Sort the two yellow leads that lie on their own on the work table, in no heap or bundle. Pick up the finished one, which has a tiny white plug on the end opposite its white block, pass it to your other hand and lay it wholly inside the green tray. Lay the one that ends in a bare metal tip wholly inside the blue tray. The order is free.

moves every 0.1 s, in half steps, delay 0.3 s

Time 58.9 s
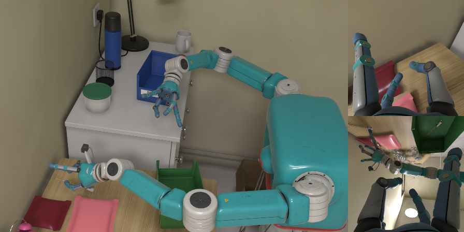C536 R506703529478538410567439458024t500481623i595500610m500519623r405500610e567699627 L434745486418550528507459591024t500519623i592500612m500481623r405500610e537712430

L502504501
L504502501
L510502499
L516502498r497500497
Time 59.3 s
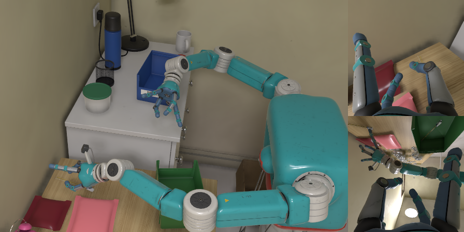C536 R506703529478538410567439458024t500481623i595500610m500519623r405500610e567699627 L434745486418550528507459591024t500519623i592500612m500481623r406500611e537712430

L525500499r496500496
L531500500r495500495
L537500500r494500494
L543500498
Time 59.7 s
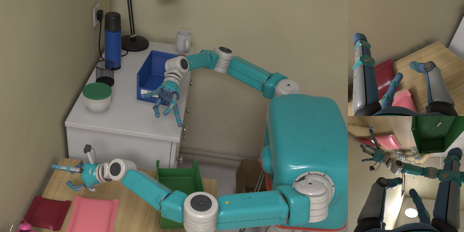C536 R506703529478538410567439458024t500481623i595500610m500519623r405500610e567699627 L436745486418550528506459591024t500519623i592500612m500481623r408500613e538712428

L546500500r493500493
L546500500r492500492
L548500499r492500492
L548502499r492500492
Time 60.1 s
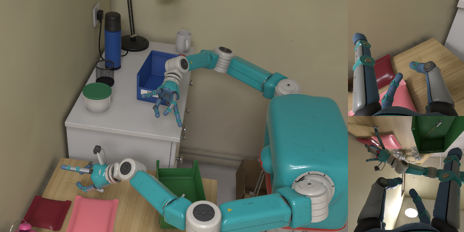C536 R506703529478538410567439458024t500481623i595500610m500519623r405500610e567699627 L445745486418550528507459591024t500519623i592500612m500481623r408500613e539713421

L548502499i502500498r492500491
L548502499r492500491
L544502500r492500491
L537502500i502500498r492500491
